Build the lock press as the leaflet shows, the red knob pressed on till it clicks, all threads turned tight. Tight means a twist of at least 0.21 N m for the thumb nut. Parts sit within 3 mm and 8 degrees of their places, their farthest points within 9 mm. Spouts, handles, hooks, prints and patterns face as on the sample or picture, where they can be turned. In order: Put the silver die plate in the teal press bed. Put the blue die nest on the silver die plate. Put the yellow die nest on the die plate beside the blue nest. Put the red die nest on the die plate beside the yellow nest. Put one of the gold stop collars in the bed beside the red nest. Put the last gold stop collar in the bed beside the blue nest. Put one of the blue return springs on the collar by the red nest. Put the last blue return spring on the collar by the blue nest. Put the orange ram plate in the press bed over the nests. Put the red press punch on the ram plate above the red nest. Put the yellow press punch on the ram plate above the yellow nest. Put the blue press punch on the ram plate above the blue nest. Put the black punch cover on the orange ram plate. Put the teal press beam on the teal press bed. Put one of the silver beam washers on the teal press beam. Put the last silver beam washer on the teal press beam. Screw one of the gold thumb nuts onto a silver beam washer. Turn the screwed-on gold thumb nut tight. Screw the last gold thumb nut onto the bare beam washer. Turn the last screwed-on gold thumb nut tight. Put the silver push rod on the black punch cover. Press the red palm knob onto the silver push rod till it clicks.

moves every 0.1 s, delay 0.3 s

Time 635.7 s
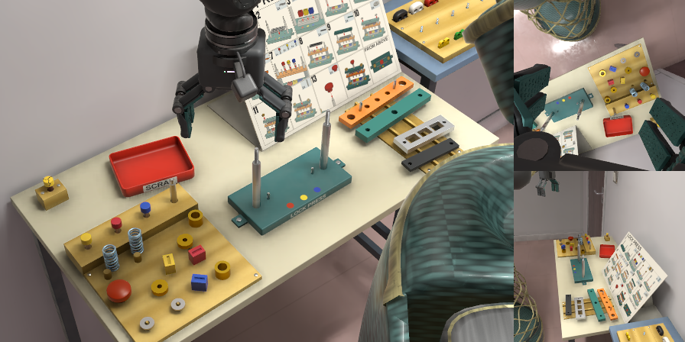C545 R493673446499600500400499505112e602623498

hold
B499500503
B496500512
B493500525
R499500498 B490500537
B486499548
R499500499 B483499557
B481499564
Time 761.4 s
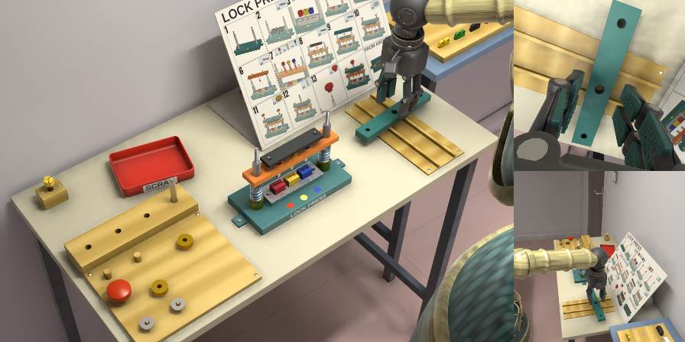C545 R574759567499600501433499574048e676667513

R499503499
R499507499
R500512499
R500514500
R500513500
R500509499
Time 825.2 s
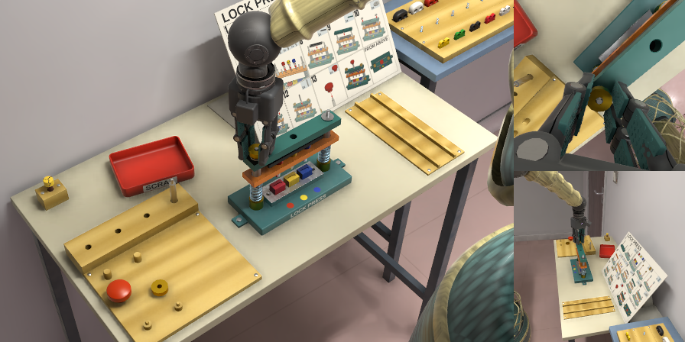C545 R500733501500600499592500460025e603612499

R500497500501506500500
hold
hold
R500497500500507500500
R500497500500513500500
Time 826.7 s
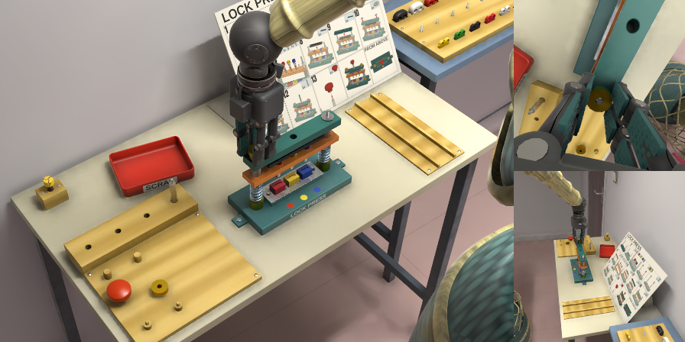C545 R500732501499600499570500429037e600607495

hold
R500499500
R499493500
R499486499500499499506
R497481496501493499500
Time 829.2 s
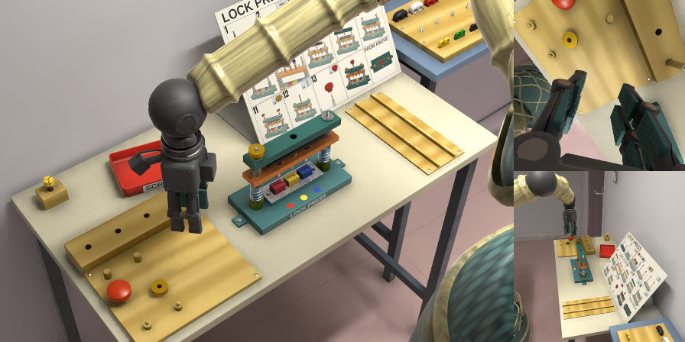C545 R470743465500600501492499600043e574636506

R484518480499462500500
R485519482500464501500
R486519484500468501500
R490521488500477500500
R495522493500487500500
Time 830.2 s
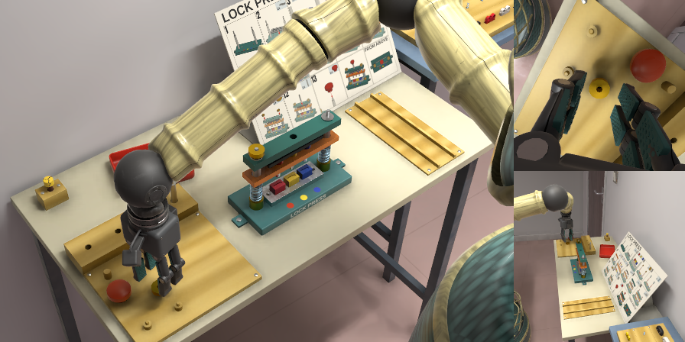C545 R459761452499600500418500557043e556656505

hold
R500503500
R500507500500500501500
R500511500
R500512500
R500511500499500500500
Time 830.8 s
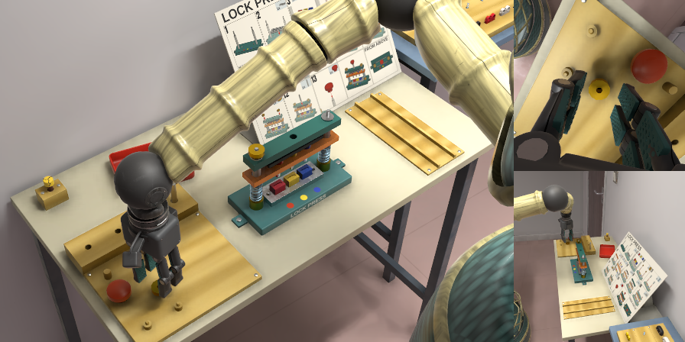C545 R459762452499600500418499557043e556657505

R500509500499500500476
R500505500500500500500
hold
hold
R500499499
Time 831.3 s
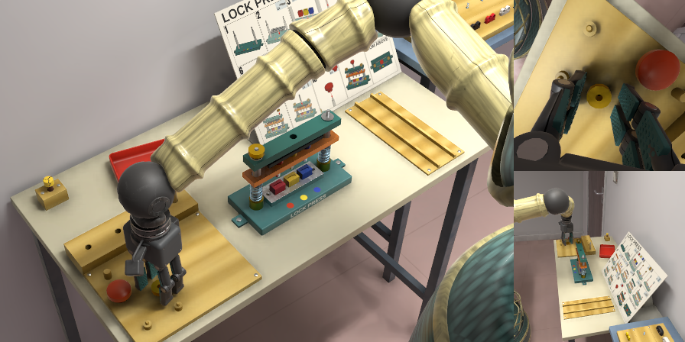C545 R459768452499600499418499557025e555660505

R501493500500500500493
R503486501500499500500
R511482505500495500500
R521481510500490500500
R533481516500484500500
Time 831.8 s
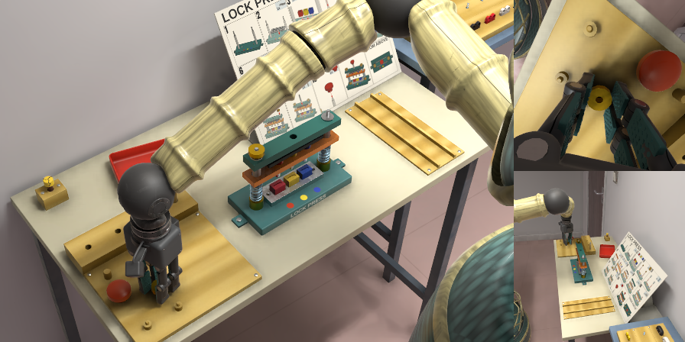C545 R459765452499600499417499556025e556658505

R541480520500481499500
R544480521500479499500
R545480522500478499500
R546480522500478499500
R546480522500479499500
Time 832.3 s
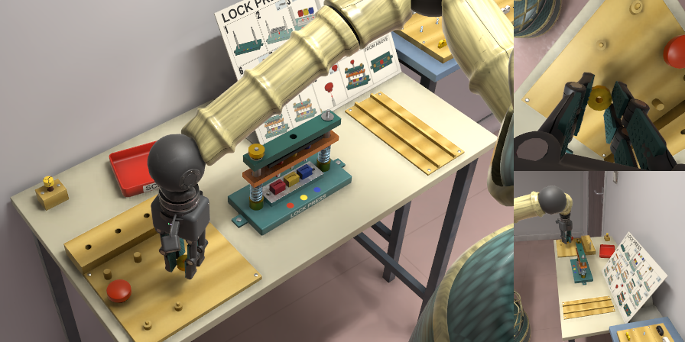C545 R475756460498600500406498533025e577652513

R546480523500479499500e557498511
R545480523500478499500e557500508
R543480525500478499500e556500505
R541479527500478499500e556501503
R538479532500478499500e555502501
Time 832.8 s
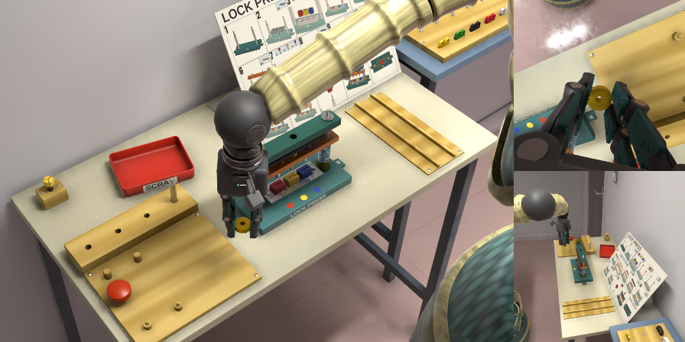C545 R500745472498600500400498493025e609649520

R535480536501479499500e552504499
R530480541501479499500
R525481544500480499500
R519482547500481499500
R516482549501481500500
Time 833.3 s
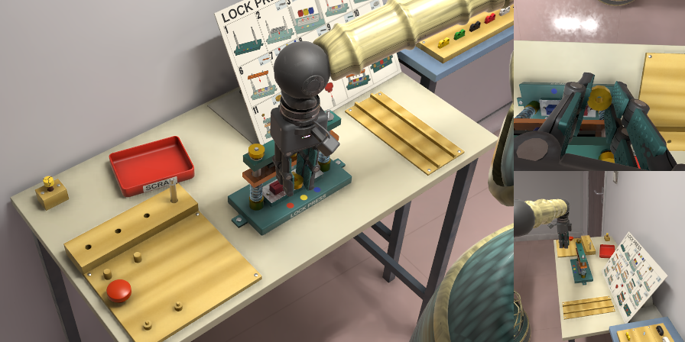C545 R521734490498600500412498453025e638651520

R515483549501482500500
R513485547501483499500
R510490541501485499500
R508498531501489500500
R505506517501494500500
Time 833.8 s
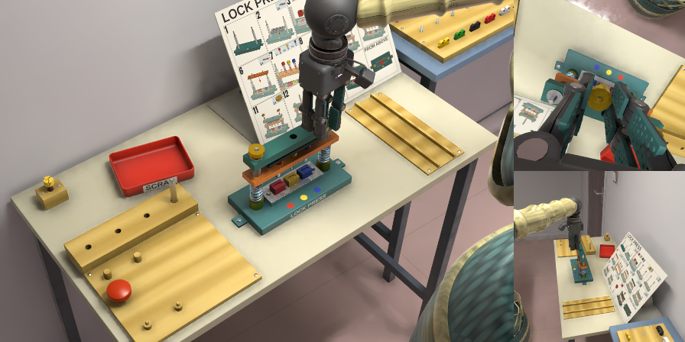C545 R531724516498600500433499425025e652654518

R502510507500497500500
R499508502
R499505500
hold
hold
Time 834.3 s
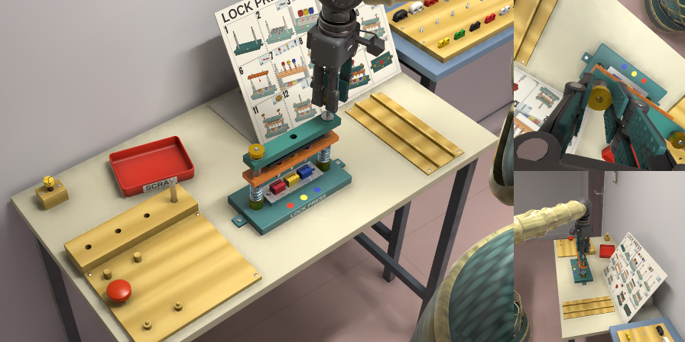C545 R534725528499600500445499416025e654657518

hold
hold
hold
R499499499
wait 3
R499503499
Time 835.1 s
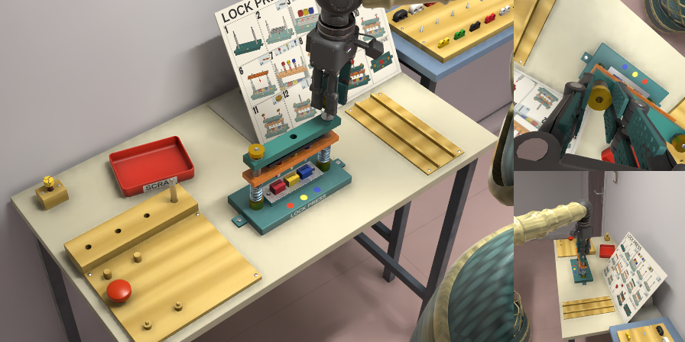C545 R534726527499600500445499416025e654657518

R499507498501500499500e498505502
R500509498
R500509499
R499509500
R499506500
hold
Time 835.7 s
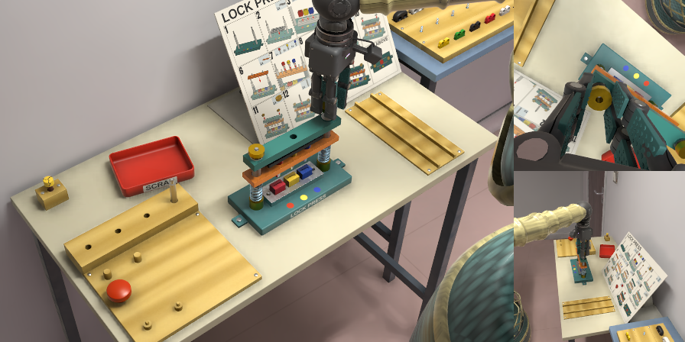C545 R534729527499600501445500416025e654659519

R499502499
R499502499500500500504
hold
hold
hold
R499502500500514500500
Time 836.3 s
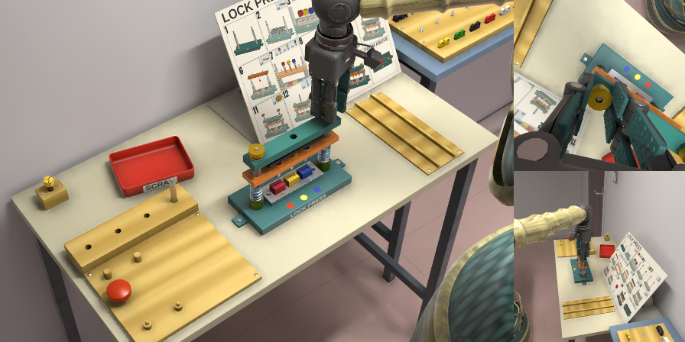C545 R534731527500600501445500416025e653659519

R499502500500530500500
R499502499500541500500
R499502499500548500500
R499502500500551500500
R499502500501552500500e499496499
R499502500501553500500
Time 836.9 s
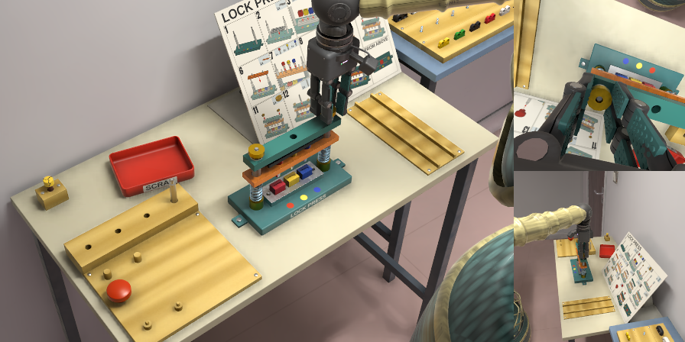C545 R534731527500600500413500451025e653656519

R499502500501553500500
R499502500500552500500
R499502500500553500500
R499502500501553500500e497495499
R499502500501552500500
